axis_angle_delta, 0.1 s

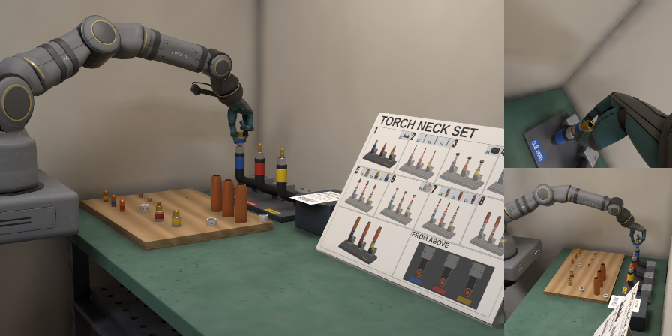R 679 195 162, 0 0 -100, 95 30 0, 9, tips 13 23 105, 13 52 105, 6 38 59. Base. Camera -169 -1265 396, 51 84 -18, 86 -52 1

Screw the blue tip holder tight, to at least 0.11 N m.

position: 0.0 0.0 0.0; gripper: 1.4; thumb: -0.2 -0.3 0.0; index: 0.1 0.4 0.0; middle: 0.0 0.0 -0.1
base: 0.0 0.0 0.0
